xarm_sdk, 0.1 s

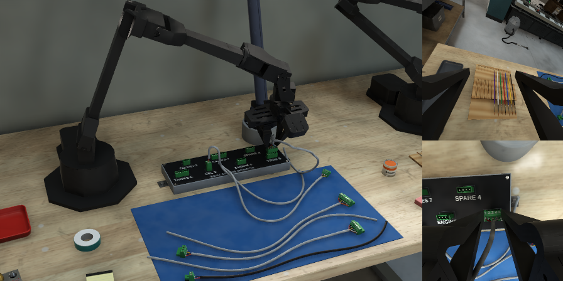R 133 -34 58, -13 2 -99, 0 100 2, 24. L 281 487 193, 81 -20 -55, -3 -95 31, 66. Camera 1178 -603 785, -80 31 -52, 36 93 1
right.set_servo_cartesian([133.3, -34.2, 58.4, 178.7, -7.3, -179.8])
right.set_gripper_position(314)
left.set_servo_cartesian([281.3, 486.8, 192.6, 150.8, -50.8, 21.8])
left.set_gripper_position(850)

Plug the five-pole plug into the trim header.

right.set_servo_cartesian([133.2, -34.2, 57.0, 178.7, -6.8, -179.9])
right.set_gripper_position(185)
left.set_servo_cartesian([281.3, 486.8, 192.6, 150.9, -50.9, 21.7])
